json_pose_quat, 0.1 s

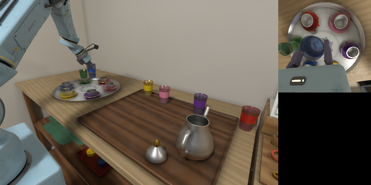R 594 345 145, 56 -8 -83, -13 -99 1, 55. Base. Camera 104 -438 346, 70 60 -39, 65 -76 0
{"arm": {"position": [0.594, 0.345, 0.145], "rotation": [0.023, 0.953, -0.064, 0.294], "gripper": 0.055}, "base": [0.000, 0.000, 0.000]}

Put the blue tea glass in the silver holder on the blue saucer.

{"arm": {"position": [0.560, 0.386, 0.144], "rotation": [0.017, 0.954, -0.061, 0.294], "gripper": 0.045}}
